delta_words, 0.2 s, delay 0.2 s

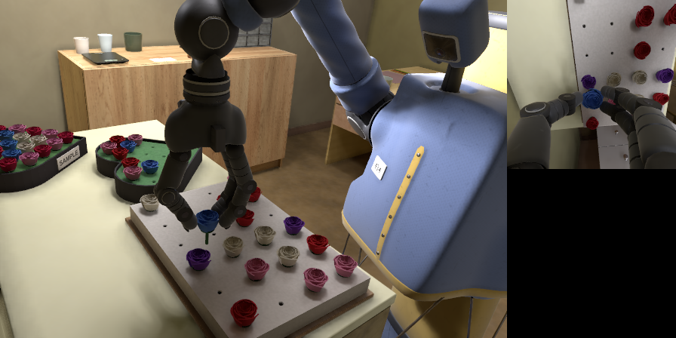R -46 330 506, 2 100 0, 89 -2 45, 28, tips 0 -25 176, 15 25 177, -15 26 178. Base. Camera 1256, 3 44 90, 100 -8 0

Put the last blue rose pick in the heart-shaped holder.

R left 47 up 6 away 87 ccw 2 close 14t500508498i500494499m500495498 B500500500
